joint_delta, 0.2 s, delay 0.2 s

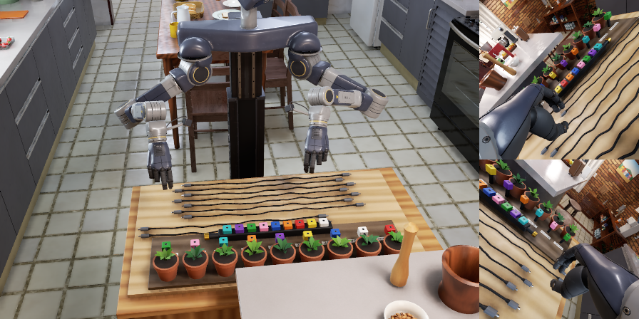R joints 68 66 -67 100 58 -80 16, 518 -326 163, -1 0 -100, 100 8 -1, 20, tips 15 29 125, 24 64 126, 6 64 125, -10 40 66, -22 39 60. L joints 51 71 -74 111 54 -81 37, 495 154 173, 1 -2 -100, -96 27 -2, 26, tips 15 -26 124, 24 -67 125, 6 -67 125, -10 -40 66, -22 -39 59. Torso joints 626. Base. Camera 1816 -194 1125, -82 7 -56, 9 100 -2

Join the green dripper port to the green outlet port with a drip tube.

R498471485340490605388497t500502500i500499500m500499500r500500500l500500500 L459444441428431589472499t500500500i500500500m500500500r500500500l500500500 B500500500
